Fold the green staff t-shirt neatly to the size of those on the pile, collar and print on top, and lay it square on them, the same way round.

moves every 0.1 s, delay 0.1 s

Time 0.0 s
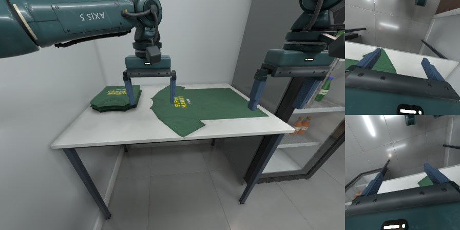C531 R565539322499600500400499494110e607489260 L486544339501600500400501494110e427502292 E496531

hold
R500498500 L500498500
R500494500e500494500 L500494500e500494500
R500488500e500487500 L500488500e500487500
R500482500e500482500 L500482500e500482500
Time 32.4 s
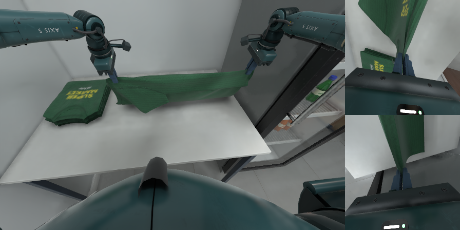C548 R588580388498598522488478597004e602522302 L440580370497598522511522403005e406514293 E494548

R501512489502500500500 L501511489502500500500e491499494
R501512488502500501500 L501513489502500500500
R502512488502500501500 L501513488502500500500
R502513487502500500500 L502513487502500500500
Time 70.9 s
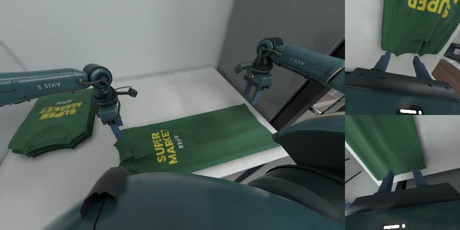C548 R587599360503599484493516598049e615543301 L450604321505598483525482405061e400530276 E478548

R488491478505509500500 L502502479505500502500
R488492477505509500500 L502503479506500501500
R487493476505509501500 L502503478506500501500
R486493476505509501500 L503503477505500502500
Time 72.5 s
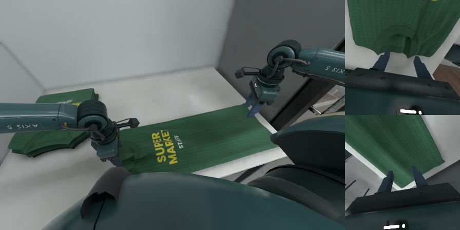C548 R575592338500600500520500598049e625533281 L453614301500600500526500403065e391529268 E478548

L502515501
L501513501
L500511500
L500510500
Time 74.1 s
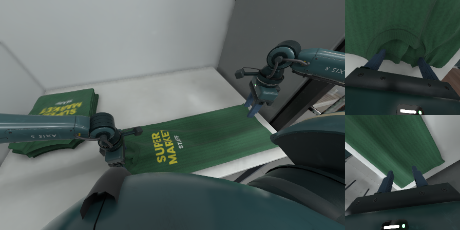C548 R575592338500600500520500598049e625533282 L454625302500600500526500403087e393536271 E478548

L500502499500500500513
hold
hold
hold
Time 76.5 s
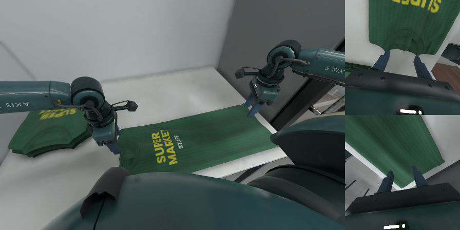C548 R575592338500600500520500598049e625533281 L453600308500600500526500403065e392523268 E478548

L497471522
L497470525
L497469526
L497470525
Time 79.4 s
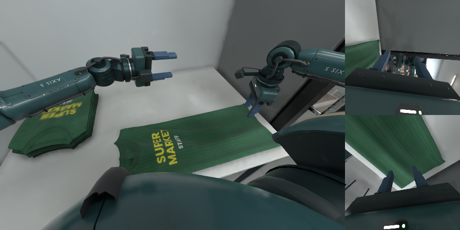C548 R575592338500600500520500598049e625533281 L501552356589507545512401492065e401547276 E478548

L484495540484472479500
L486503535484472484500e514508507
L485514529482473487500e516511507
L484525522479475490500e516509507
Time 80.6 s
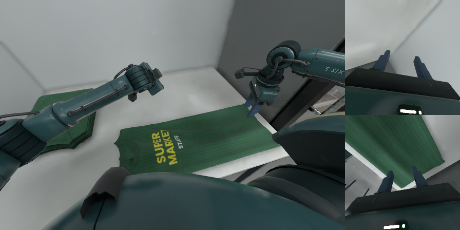C548 R575593338500600500520500598049e625533281 L482583374509559580439439551065e418559283 E478548

L458509492478459478500e504492504
L465505489481461480500e503492503
L470504485482462482500e503493503
L476503484484465484500e503494503
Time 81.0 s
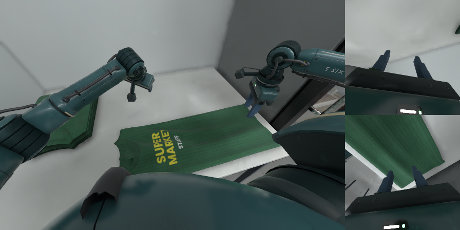C548 R575593338500600500520500598049e625533282 L465588369492583555404478519065e420556284 E478548

L480501483485469486500e502495502
L485500483486472488500e502494502
L488500483487475491500
L491499484488478493500
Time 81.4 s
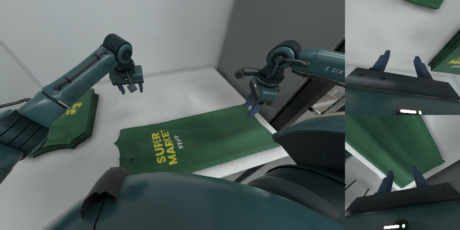C548 R575592338500600500520500598049e625533282 L457589362491595529403498475065e421554285 E478548

L494498486490482494500
L495497489491485495500
L496498491493489496500
L498498493495492497500e499497500
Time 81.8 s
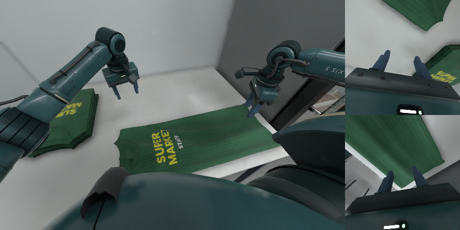C548 R575592338500600500520500598049e625533282 L454588356494599511414501448065e422553286 E478548

L499499496497495498500e498496500
hold
hold
R495500499500501501515 L500500500
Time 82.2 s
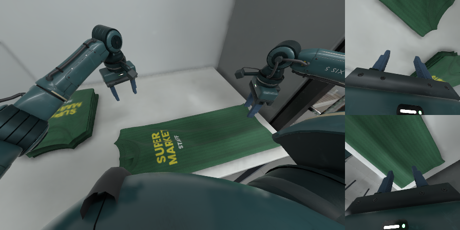C548 R575592338500600500520500598049e625533281 L453587354496600506419500441065e422552286 E478548

R488501496501503502500
R480501493502505502500
R475501491502506502500
R469502490502507503500
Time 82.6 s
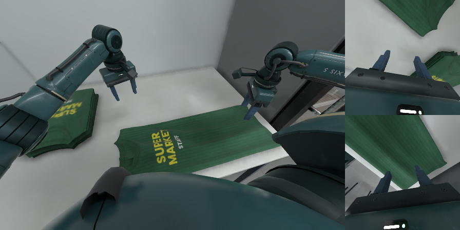C548 R570593337498600501524499597064e624534282 L453587354496600506419500441065e422552286 E478548

R466503488502508504500
R464502487503508505500
R464502487503509505500
R464502488503509505500
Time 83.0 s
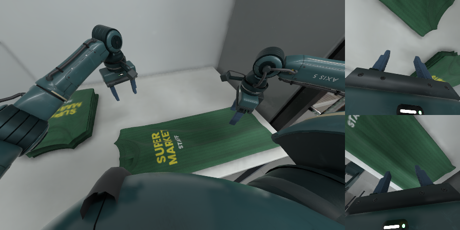C548 R556593331493600505535497594064e623536287 L453587354496600506419500441065e422552286 E478548

R463502488503509504500
R463502488503508504500
R464502488502508505500
R464502487502509505500
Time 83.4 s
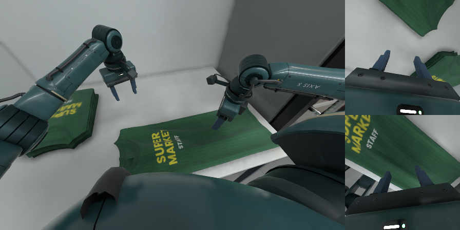C548 R540594326488599511547496588064e618541296 L453587354496600506419500441065e422552286 E478548

R464502487503509504500
R464502488503509504500
R463502488503509505500e470515529
R464502489503508505500
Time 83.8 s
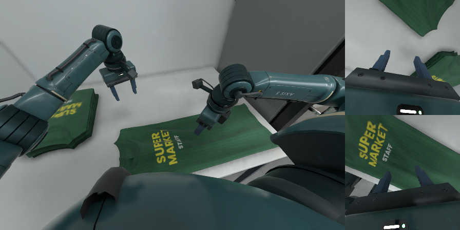C548 R524595321483597517559496581064e608548308 L453587354496600506419500441065e422552286 E478548

R463502489503508504500
R463502488502509504500
R464501487503509505500
R465501487503509505500
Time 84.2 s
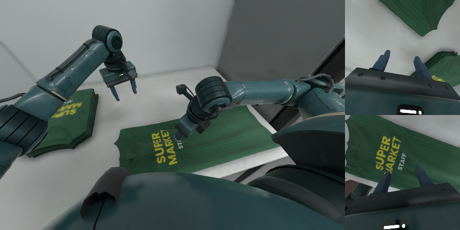C548 R508596316480595523569497573064e592556320 L453587354496600506419500441065e422552286 E478548

R465501487503509505500
R468502489502508504500
R472501491502506503500
R479501493502505502500e470502507
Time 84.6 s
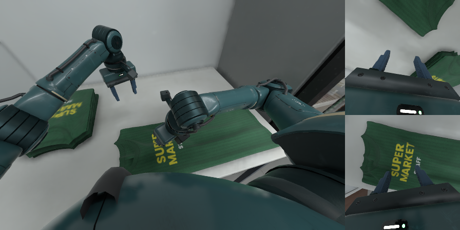C548 R494597310477593530578499563064e572563326 L453587354496600506419500441065e422552286 E478548

R486500495502504502500e480496506
R493500497e491497503
Re498499501
hold
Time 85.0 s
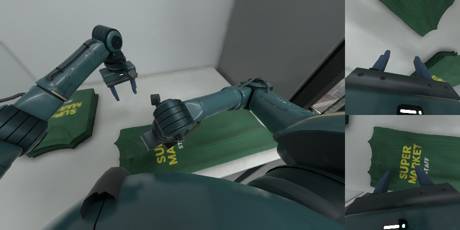C548 R487597308476591533581500558064e562563328 L453587354496600506419500441065e422552286 E478548

hold
hold
R500495500e500495500 L500495500e500495500
R500487500e500487500 L500487500e500487500
R499479500e500480500 L500479500e500480500
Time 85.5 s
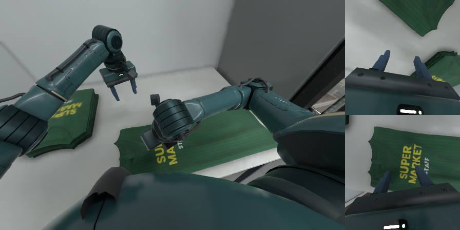C548 R487597308476591533581500558064e562563328 L453587354496600506419500441065e422552286 E478548

R499477500e500477500 L500477499e500478500
R500479500e501478500 L500478500e500478500
R500483500e501482500 L500483500e500482500
R500491500e501490500 L500491500
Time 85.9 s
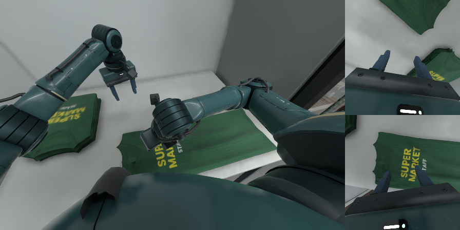C548 R487597308476591533581500559064e562563328 L453587354496600506419500441065e422552286 E478548

hold
hold
hold
hold
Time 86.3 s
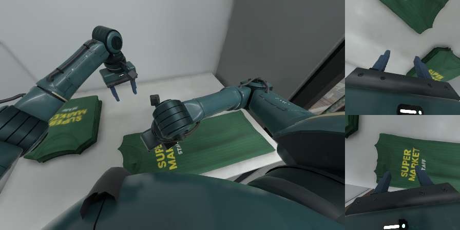C548 R487597308476591533581500559064e562563328 L453588354496600506419500441065e422552286 E478548

hold
B498498493
B493493479
B487487462
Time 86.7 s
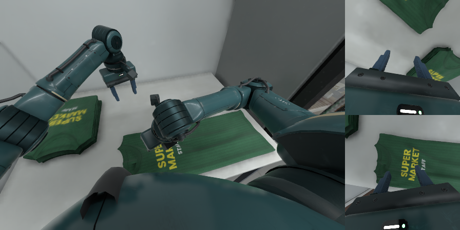C548 R487597308476591533581500559064e563563328 L453588354496600506419500441065e422552286 E478548

B481482447
B478480438
B477478433
B478479435
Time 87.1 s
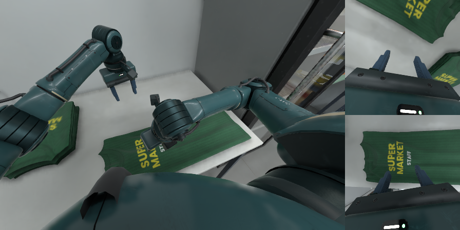C548 R487597308476591533581500558064e563563328 L453588354496600506419500442065e422552286 E478548

B479480439
B483484450
B488489465
B494495483
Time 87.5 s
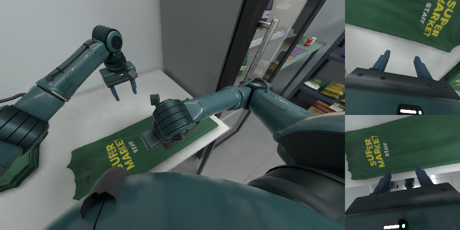C548 R487597308476591533581500559064e562563328 L453587354496600506419500441065e421552286 E478548

hold
R499500500
hold
hold
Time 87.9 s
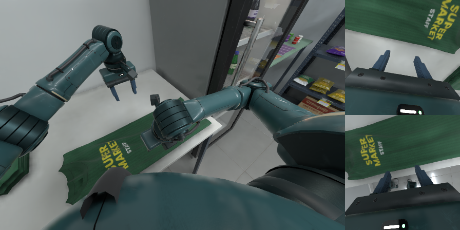C548 R487597308476591533581500559064e563563328 L453587354496600506419500441065e422552286 E478548

hold
E511500
E535500
E560500
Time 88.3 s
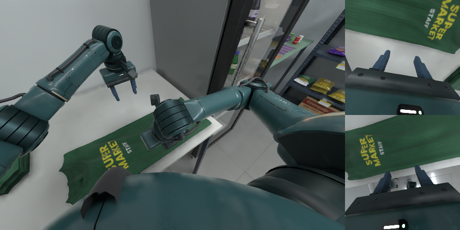C548 R488597308476591533582500558064e563563328 L454587354496600506418500442065e422552286 E479548

E570500
E557500
hold
hold
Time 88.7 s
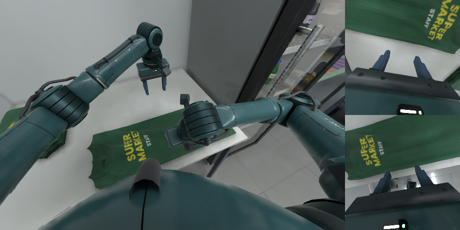C548 R507597309486591538593500536064e586563309 L487587362498600507407500464065e439552304 E493548

hold
hold
hold
hold
R500502500 L500503500
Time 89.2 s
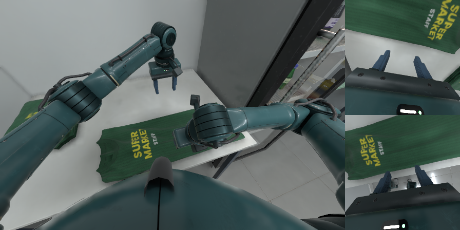C548 R511597308488591539595500531064e590563305 L493587362498600507405500469065e443552307 E496548

R498513503 L499517500
R497525506 L498533500
R497529507 L498541500
R497528506500499500500 L498539500
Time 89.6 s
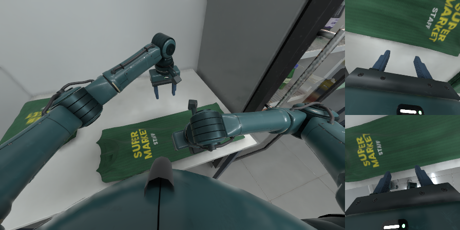C548 R511604310488591539595500531064e590566303 L493597362498600507405500469065e442556306 E496548

R496527506 L499536499500499500500
R496526506 L499535499
R497524505 L499534499
R498522504 L499531500
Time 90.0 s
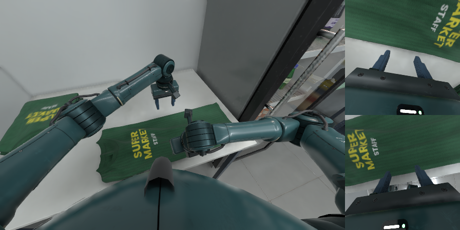C548 R509616312488591539595500531064e590571301 L492613362498600506405500468065e442564304 E496548

R498521504 L499528500
R498520504 L499525500
R498518503500499500500 L499523500
R498516502 L499520500
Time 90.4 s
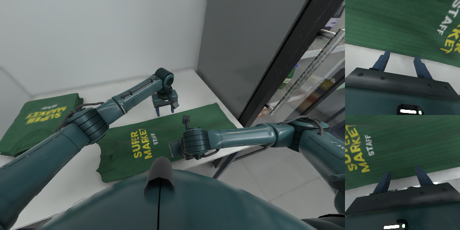C548 R508625314487591539595500532064e590574299 L492624362498600506405500468065e443569302 E496548

R499514501 L499517500500499500500
R499513501 L499515500e501502499
R500511501 L500512500
R500510500 L500510500
